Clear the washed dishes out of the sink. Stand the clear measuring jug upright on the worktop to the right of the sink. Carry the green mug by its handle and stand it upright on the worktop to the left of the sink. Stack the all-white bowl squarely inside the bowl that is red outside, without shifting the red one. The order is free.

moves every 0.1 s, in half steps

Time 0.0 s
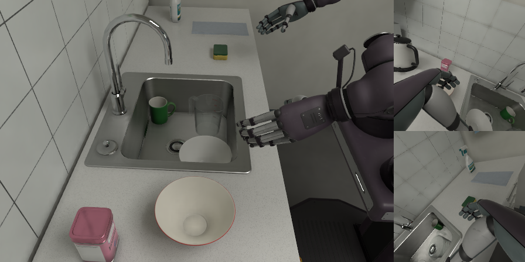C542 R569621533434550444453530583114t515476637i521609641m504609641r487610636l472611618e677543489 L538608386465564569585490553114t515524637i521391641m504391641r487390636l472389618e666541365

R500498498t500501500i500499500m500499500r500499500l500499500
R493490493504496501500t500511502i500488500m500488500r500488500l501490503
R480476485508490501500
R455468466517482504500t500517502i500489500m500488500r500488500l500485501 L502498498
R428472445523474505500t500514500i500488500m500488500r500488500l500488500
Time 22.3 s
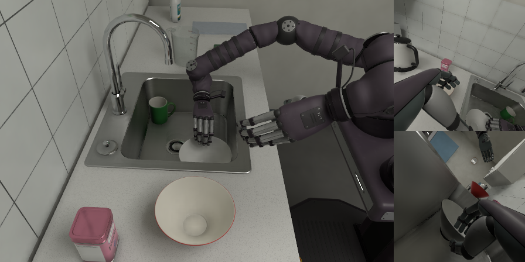C542 R508699458497588453511453412022t515524639i521562640m504560640r487560636l473563621e579613510 L538608386465564569585490553114t515524637i521391641m504391641r487390636l472389618e666540365

Rt500503500i500496500m500496500r500494500l500495500
Rt500503500i500496500m500495500r500494500l500494500
Rt500504500i500496500m500495500r500494500l500495500
Rt500504500i500496500m500495500r500494500l500494500
Rt500499500i500496500m500495500r500494500l500494500
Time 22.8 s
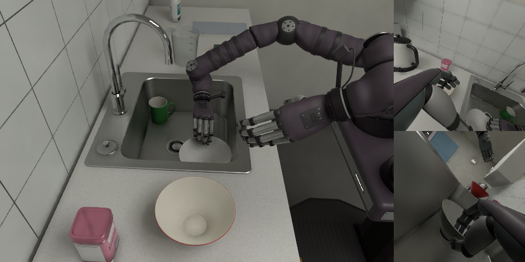C542 R508699458497588453511453412011t515528640i521555640m504553640r487551636l473554621e579613510 L538608386465564569585490553114t515524637i521391641m504391641r487390636l472389618e666540365

Ri500496500m500495500l500495500
Ri500496500m500495500
R502498500i500496500m500496500
Ri500496500
Ri500496500m501500500
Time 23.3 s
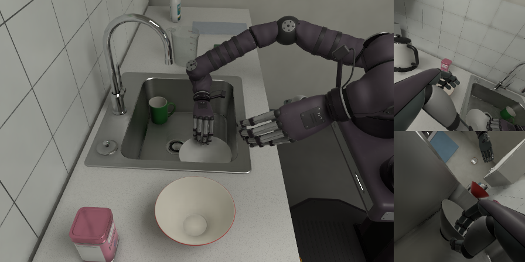C542 R508699458497588452511453412007t515526640i521550640m504547641r487547636l473549621e579613510 L538608386465564569585490553114t515524637i521391641m504391641r487390636l472389618e666540365

Rt500505499i500499499m500499499r500499499l500497500
Rt501519495i499492496m500495497r501497499
Rt502529491i498487493m500492496r501496498
Rt503528490i498486493m501491496r501496498l500497499
Rt503529488i499484492m501491495r501495498
Rt503532487i499483491m501490495r501495498l500496498
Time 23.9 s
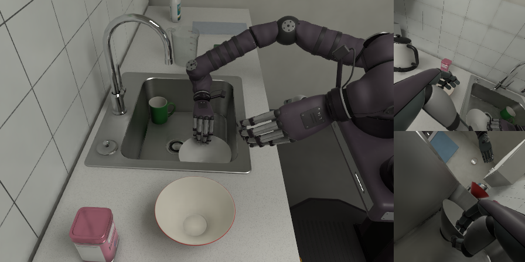C542 R509699459497588452512453413001t516531639i520548640m504546640r488546636l472547621e579613510 L538608386465564569585490553114t515524637i521391641m504391641r487390636l472389618e666540365

Rt503533486i498482490m501489494
Rt502533486m501490495
Rl501498499
hold
R500490498
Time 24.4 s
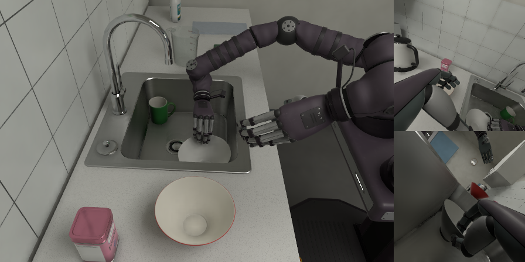C542 R509699459497587451512452413000t517533638i517547639m505546639r488544635l473545620e579613511 L538608386465564569585490553114t515524637i521391641m504391641r487390636l472389618e666540365

R500474498
R500458498t501531487r501496498
R502444500
R502436502
R502432500t500528487i501481490m500490494
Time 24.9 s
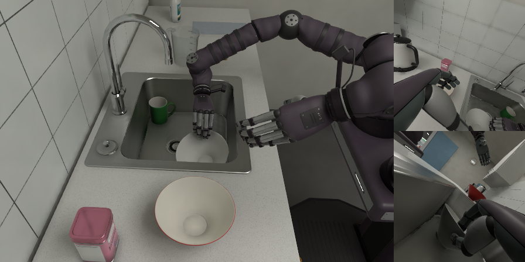C542 R508691458497588452511453412000t517535638i517549640m505545640r488543635l473544619e580607511 L538608386465564569585490553114t515524637i521391641m504391641r487390636l472389618e666540365

R502424500
R502414498t498527488i500478488r500498499l500501500
R501394494498500500500t495528488i496480489r500496498
R497376492498504500500e523434491
R496364486496506499500
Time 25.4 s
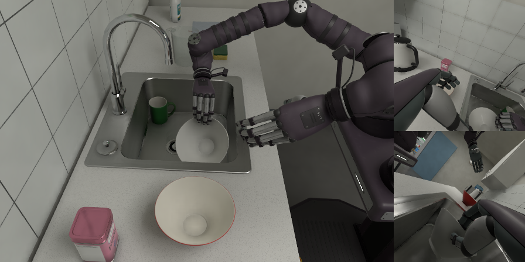C542 R508671458497588453511454412000t519535637i518550641m505545640r487543635l473545619e584595511 L538608386465564569585490553114t515524637i521391641m504391641r487390636l472389618e666540365

R495360480496508499500t496527489i500478488r501496498
R492362471494508499500
R487366463494510499500t495527489
R479374448494510499500
R473380435494512499500
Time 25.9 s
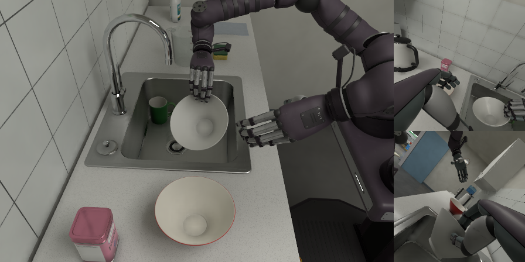C542 R505643452495587451504451413000t519535638i520550641m505545640r487544636l473545619e590582507 L538608386465564569585490553114t515524637i521391641m504391641r487390636l472389618e666541365

R466400416492512497500t494527489r501495498
R460418401492512497500
R458440387492514499500
R461454378492514499500t493527489
R475462374492514499500
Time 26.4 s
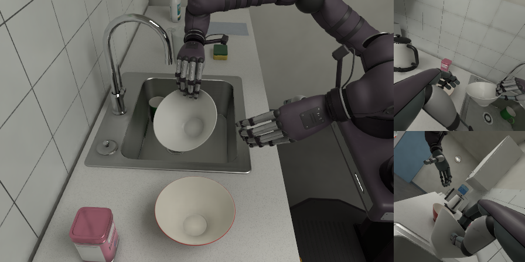C542 R496626430492585448495448415000t519535638i520550641m505545640r487543636l473545619e587579496 L538608386465564569584490553114t515524637i521391641m504391641r487390636l472389618e666541365

R488464370492514499500t492527489
R504464368492514501500
R518464368494514501500
R533468370494514501500t491526489
R545472373494512501500
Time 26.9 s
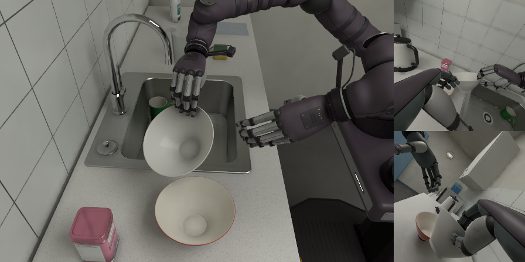C542 R496619401488583446486445418000t519535638i520550641m505545640r487543636l473545619e587575485 L538608386465564569585490553114t515524637i521391641m504391641r487390636l472389618e666541365

R552488376492512501500
R552506380494510501500
R543532401494508501500
R532554427496506501500t490526489e489510479
R521560459496506501500e483518492
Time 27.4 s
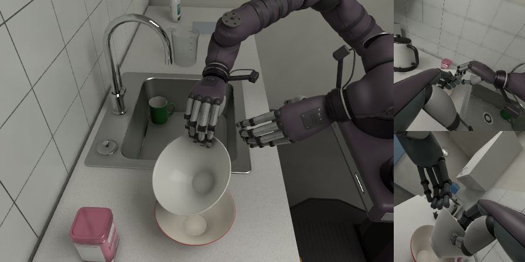C542 R506623376485582444480442421000t518535638i520550641m505545640r487543636l473545619e589571478 L538608386465564569585490553114t515524637i521391641m504391641r487390636l472389618e666541365

R511550480496504501500e484520500
R507530495e487516506
hold
hold
Rr502494497
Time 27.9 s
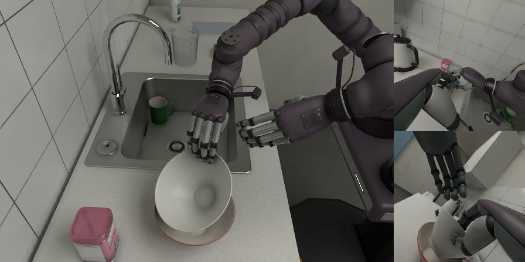C542 R507630374484581444478442422000t518535638i520550641m505545640r487543636l473545619e587573478 L538608386465564569585490553114t515524637i521391641m504391641r487390636l472389618e666541365

R502496502
R502496502496500503500
R502498502498500502500
R502504502
R502508502502500500500
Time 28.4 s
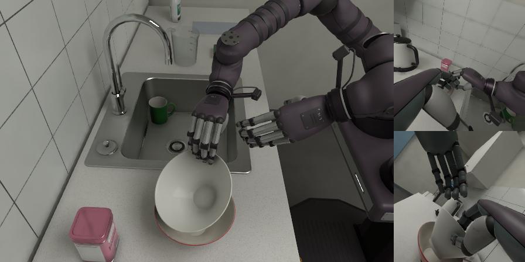C542 R507631374484581444478442422000t518535638i520550641m505545640r488543636l473545619e587574478 L538608386465564569585490553114t515524637i521391641m504391641r487390636l472389618e666541365

R502510502504498499500r501493496
R502508502
R504506501502498502500
R504508501502500502500r502495497
R505508503504500501500
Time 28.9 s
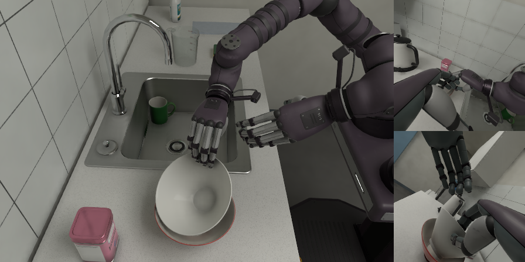C542 R507634374484583447479445419000t518535638i520550641m505545640r487543636l473545619e586574476 L538608386465564569585490553114t515524637i521391641m504391641r487390636l472389618e666541365

R502510502
R503510504504500499500r502493496
R502510502504500499500
R502510502
R502510502502500500500
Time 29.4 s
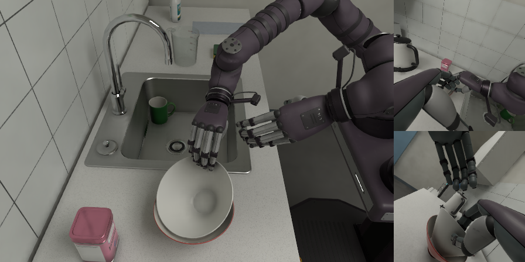C542 R507637374485585450479448417000t517535638i520549641m505545640r488543636l473545619e586574475 L538608386465564569585490553114t515524637i521391641m504391641r487390636l472389618e666541365

R502510502
R502510502
R502492502
hold
hold
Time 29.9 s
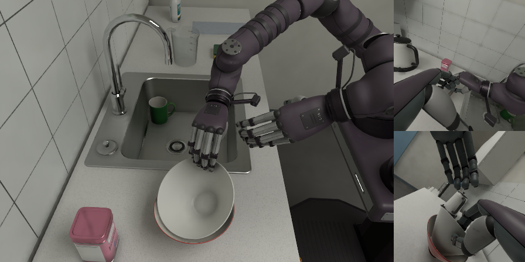C542 R507638374485586450479448417000t517535638i520549640m505545640r488544636l473545619e586574475 L538608386465564569585490553114t515524637i521391641m504391641r487390636l472389618e666541365

hold
hold
hold
R503494504499498506500
R503494504498496514500
R505498503497494521500
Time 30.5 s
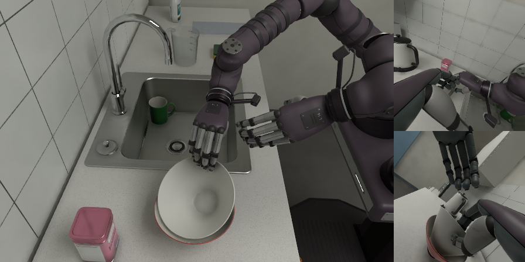C542 R507637374482585450483447417000t517535638i520549640m505545640r488544636l473545619e586574475 L538608386465564569585490553114t515524637i521391641m504391641r487390636l472389618e666541365

R506500503495492525500
R506504503496490527500
R506504503495490525500
R506504501495494519500
R504502501
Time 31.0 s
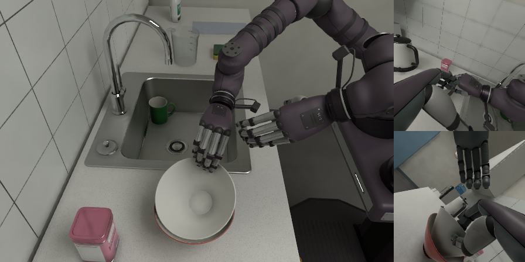C542 R507639374471580447497444417000t517535638i520549641m505545640r488544636l473545619e585577481 L538608386465564569585490553114t515524637i521391641m504391641r487390636l472389618e666541365

R504504501
R502506502
R502508500
R502506500
R502494502
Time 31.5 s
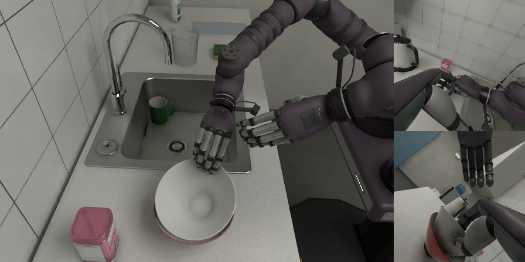C542 R507641374471579446498443418000t517535638i520549641m505545640r488544636l473545619e584579482 L538608386465564569585490553114t515524637i521391641m504391641r487390636l472389618e666541365

hold
hold
hold
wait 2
R502498502500500500500t495517494i499486493m500493496r501495497
R502500502t498504499i500497499m500498499r500499499
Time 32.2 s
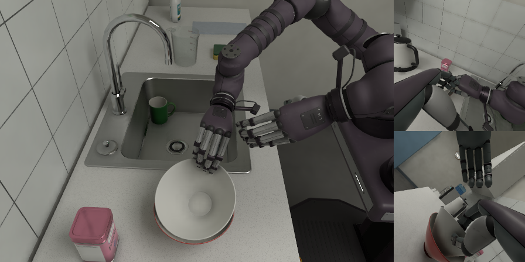C542 R507640374471579447497444417000t517535638i520549641m505545640r488544636l473545619e584578482 L538608386465564569585490553114t515524637i521391641m504391641r487390636l472389618e666541365

R503500504t500498500i500502500m500502500r500502500l500502500
R503500506t500496500i500504500m500504500r500504500l500504500
R501502506500500500500t499493500i500507499m500509500r499508500l500510500
R503502508t498481501i500517499m500518500r500520500l500519501
R503502506t498486501i501515500r501515499l500517501
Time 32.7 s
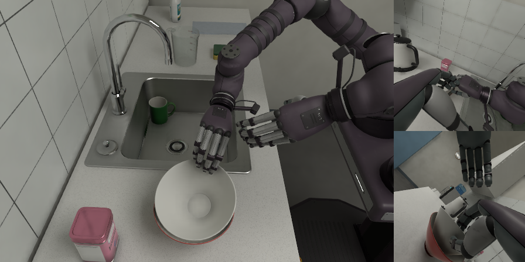C542 R507641375471580447497444417016t517526638i520558640m504556641r487554636l473555620e584578483 L538608386465564569585490553114t515524637i521391641m504391641r487390636l472389618e666541365

R503502506i501509500m500512500r501511499
R503502506r500506500l500508500
R503502506
R503502506
R503502504
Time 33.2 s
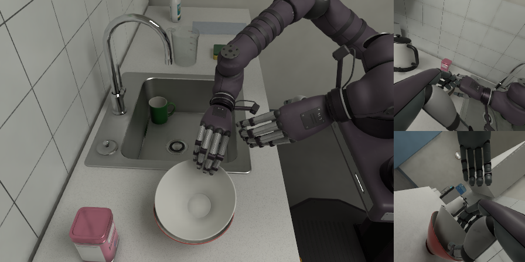C542 R507641376471580447497444417036t515516639i521567640m504568641r488568636l473571620e584579484 L538608386465564569585490553114t515524637i521391641m504391641r487390636l472389618e666541365

R503506504
R505512505
R505518505
R505520505
R503520506
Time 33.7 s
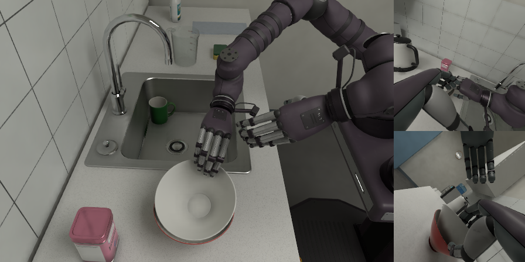C542 R508644377471580447497444417036t515516639i521568640m504568641r488568636l473571620e583580485 L538608386465564569585490553114t515524637i521391641m504391641r487390636l472389618e666541365

R503520508
R505520507
R505518505
R505512503
Ri501499500
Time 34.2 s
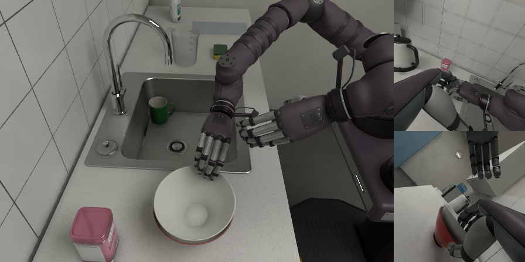C542 R508649378471580447497444417036t515516639i521568640m504568641r488568636l473571620e582583486 L538608386465564569585490553114t515524637i521391641m504391641r487390636l472389618e666541365

hold
hold
R495478509t500494500i500506500m500506500r500506500l500506500
R489458520t500482500i500518500m500518500r500514500l500515500
R482440529t500476501i499527500m500522500r500523501l500523501
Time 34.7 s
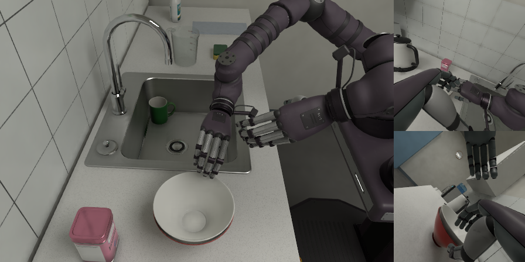C542 R508647379471580447497444417042t515513639i521570640m504571641r488571636l473574620e583581487 L538608386465564569585490553114t515524637i521391641m504391641r487390636l472389618e666541365

R479436535500502500500t500479500m500520500l500519500
R475444552499514496500m500512500r500514499
R476460572497526490500i500503500l500506499
R473488597496542486500r500504499
R473514613494554485500
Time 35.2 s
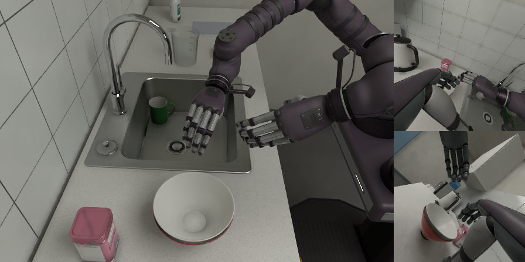C542 R501636392468580450484443419091t515489639i521595641m504595641r487596636l473599620e589575491 L538608386465564569585490553114t515524637i521391641m504391641r487390636l472389618e666541365

R474532621492562483500
R474540621492566483500
R475544614490568483500
R478544606490570483500
R481544599488570486500e499600611
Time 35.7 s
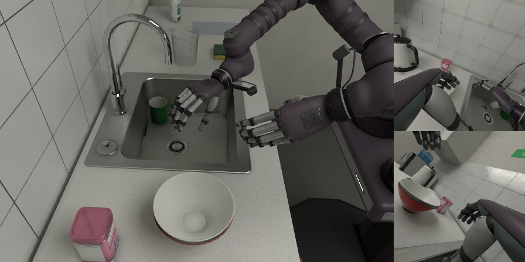C542 R495645418457582463441443443091t515489639i521595641m504596641r487596636l473599620e594578510 L538608386465564569585490553114t515524637i521391641m504391641r487390636l472389618e666541365

R483538593488570487500e496612600
R482534591486570490500e495606577
R482532587485572492500
R481532583483572494500
R481532579483572496500
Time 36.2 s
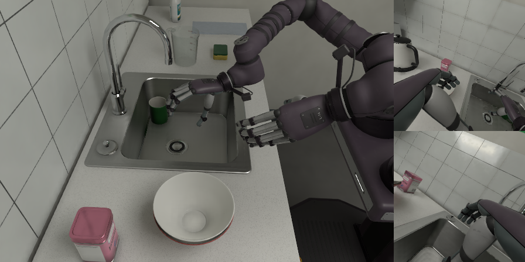C542 R490654439448583479417446488091t515489639i521595641m504596641r487596636l473599620e593598525 L538608386465564569585490553114t515524637i521391641m504391641r487390636l472389618e666541365

R480532577483572496500e475546493
R480534577484572498500
R482536577482572500500
R480534577482572502500
R481536579482572504500e465542468
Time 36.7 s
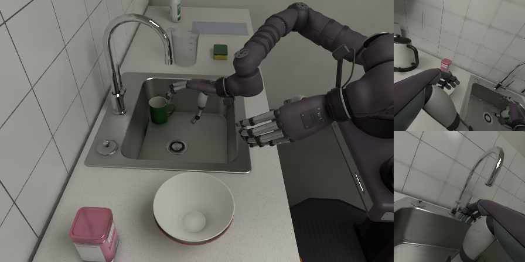C542 R486661457443582497424449540091t515489639i521595641m504596641r487596636l473599620e588607523 L538608386465564569585490553114t515524637i521391641m504391641r487390636l472389618e666541365

R479536582482572504500e465546466
R477538586483570506500e467550468
R476540590483570508500e467550464
R475546594483570510500e471552466
R473550601484570512500e473558465
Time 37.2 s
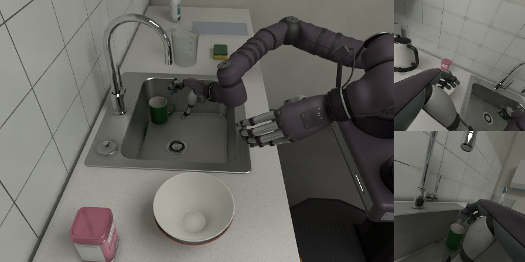C542 R481669475443581514454455576091t515489639i521595641m504596641r487596636l473599620e581618517 L538608386465564569584490553114t515524637i521391641m504391641r487390636l472389618e666541365

R474558605484568514500
R474566606484566516500
R475574600486560516500
R478578588488554516500
R486572562491540511500
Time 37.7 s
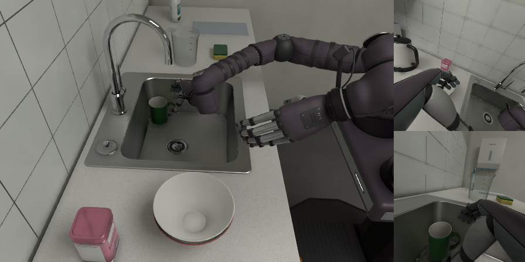C542 R474685501446578533506464593091t515489639i521595641m504596641r487596636l473599620e577631509 L538608386465564569584490553114t515524637i521391641m504391641r487390636l472389618e666540365

R493562539495526509500
R498538516497514505500
hold
hold
hold
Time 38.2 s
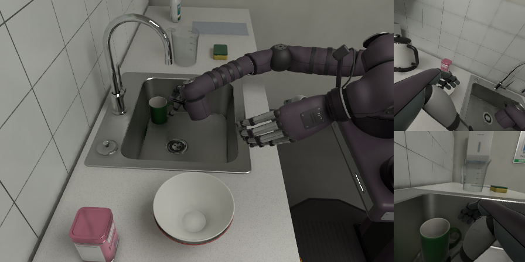C542 R473693506448577537519468593091t515489639i521595641m504596641r487596636l473599620e575636504 L538608386465564569585490553114t515524637i521391641m504391641r487390636l472389618e666540365

R502498500
R500502500
R500506500
R500510500
R502512500
R502512500
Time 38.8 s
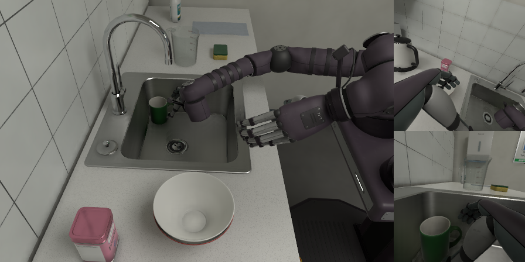C542 R473696506448577537518468593091t515489639i521595641m504596641r487596636l473599620e575637504 L538608386465564569585490553114t515524637i521391641m504391641r487390636l472389618e666540365

R502512500
R500512500
R500512500
R502512500
R502512500e502516498
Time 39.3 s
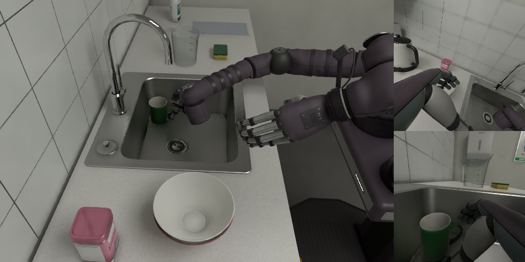C542 R473699506448577537518468593091t515489639i521595641m504596641r487596636l473599620e575639503 L538608386465564569585490553114t515524637i521391641m504391641r487390636l472389618e666540365

R502512500
R502512500
R502512500
R502512500
R502512500
